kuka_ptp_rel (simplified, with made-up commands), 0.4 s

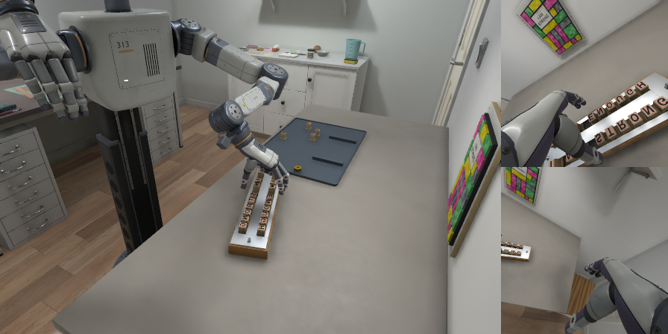R joints 98 74 -63 120 -97 93 -137, 469 -328 1261, 0 0 -100, 100 0 0, 96, tips 15 -12 123, 21 106 124, 4 106 125, -13 107 122, -28 104 102. L joints 67 23 -86 98 32 -98 106, 568 77 939, 2 -1 -100, -84 -54 -1, 94, tips 15 9 124, 24 -100 125, 7 -101 125, -10 -41 58, -22 -41 52. Torso joints 772. Base. Camera 1046 -487 1434, -59 63 -50, 73 69 1

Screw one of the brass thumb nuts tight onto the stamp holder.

R: PTP_REL {A1 0.01, A2 0.04, A3 0.03, A4 -0.03, A5 0.04, A6 0.01, A7 -0.06}
L: PTP_REL {A1 0.93, A2 13.45, A3 1.38, A4 10.37, A5 2.76, A6 -0.35, A7 0.17}
L: GRIP(55.2)
L: SET_thumb({thumb_x -0.1, thumb_y -18.9, thumb_z 0.0})
L: SET_index({index_x -0.5, index_y 17.7, index_z -0.4})
L: SET_middle({middle_x -0.3, middle_y 19.2, middle_z 0.3})
L: SET_ring({ring_x 0.5, ring_y 0.5, ring_z 4.0})
L: SET_little({little_x 0.5, little_y 1.0, little_z 4.0})
